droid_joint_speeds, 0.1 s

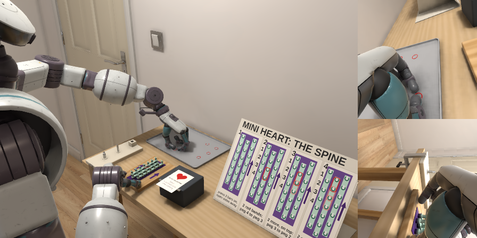R joints 25 14 -50 127 13 -53 -62, 463 191 29, 76 20 -62, -21 98 7, 43, tips 13 15 151, 21 103 153, 8 55 93. L joints 94 56 -94 81 118 -42 -50, 748 299 2, -7 -9 -99, -53 85 -4, 0, tips 24 -44 133, 27 -73 135, 9 -54 93. Torso joints 477. Camera 20 -893 832, 48 76 -44, 83 -55 -5

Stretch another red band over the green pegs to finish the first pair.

[0.00, 0.00, 0.00, 0.00, 0.00, 0.00, 0.00, 0.76, 0.000, 0.000, 0.000, 0.000, 0.000, 0.000, 0.000, 0.000, 0.000, 0.00, 0.00, 0.00, 0.00, 0.00, 0.00, 0.00, 1.00, -0.001, -0.029, -0.001, 0.000, 0.026, 0.000, 0.000, 0.000, 0.000, 0.000]
